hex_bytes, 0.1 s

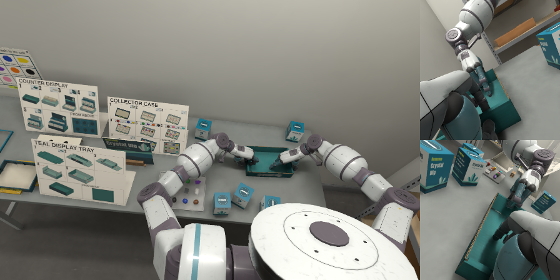R 533 1250 723, 1 100 -2, -100 1 1, 83, tips 21 -14 152, 22 126 153, 9 54 94. L 328 1238 726, 34 94 -5, -94 34 -1, 4, tips 24 -42 133, 26 -77 136, 9 -56 79. Base. Camera 1269, 8 81 58, 100 -9 0

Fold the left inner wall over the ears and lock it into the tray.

8008008008008008006CF8008008008008008008008008007FC7EF80C7217F67E2F64800800800800800800800800800800800800
